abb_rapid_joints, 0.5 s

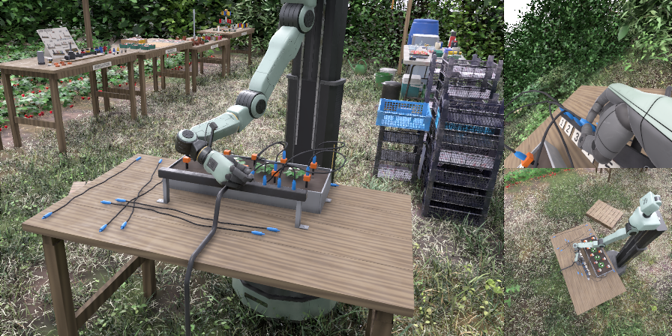R joints 5 34 49 65 -99 -25, 595 182 916, -68 59 -44, 68 73 -7, 0, tips 25 43 128, 25 66 131, 8 54 76, -13 52 67. Torso joints 684. Base. Camera 1693 988 1507, -74 -55 -38, -60 80 3
MoveAbsJ [4.8,34.3,49.0,65.3,-99.4,-24.7], vmax, fine, tool0;
g_MoveTo 0.0;
Set_thumb [24.7,43.4,128.3];
Set_index [24.9,65.8,130.7];
Set_middle [8.4,53.9,76.1];
Set_ring [-13.4,52.2,67.3];
Set_torso [684.4];
Set_base [0.0,0.0,0.0];

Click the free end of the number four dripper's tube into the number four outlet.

MoveAbsJ [4.6,33.2,51.3,65.6,-99.8,-23.5], vmax, fine, tool0;
g_MoveTo 0.3;
Set_thumb [27.3,66.3,115.0];
Set_index [30.0,43.8,115.5];
Set_middle [8.3,53.9,76.0];
Set_ring [-13.4,52.1,67.3];
